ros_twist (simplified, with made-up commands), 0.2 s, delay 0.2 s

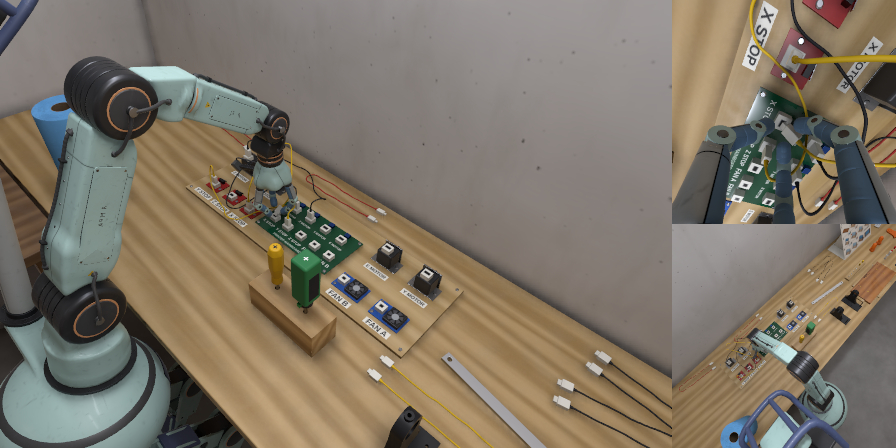R 442 19 915, 3 0 -100, 100 -4 3, 26, tips 0 -21 146, 19 10 146, -18 10 146. Base. Camera -105 -660 1679, 55 48 -69, 68 -73 4

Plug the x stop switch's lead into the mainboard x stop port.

twist: {linear: {x: 0.010, y: -0.003, z: -0.004}, angular: {x: 0.06, y: 0.25, z: 0.06}}
gripper: {position: 0.027}
thumb: {thumb_x: 0.000, thumb_y: 0.000, thumb_z: 0.000}
index: {index_x: 0.000, index_y: 0.000, index_z: 0.000}
middle: {middle_x: 0.000, middle_y: 0.000, middle_z: 0.000}
cmd_vel: {linear: {x: 0.000, y: 0.000}, angular: {z: 0.00}}
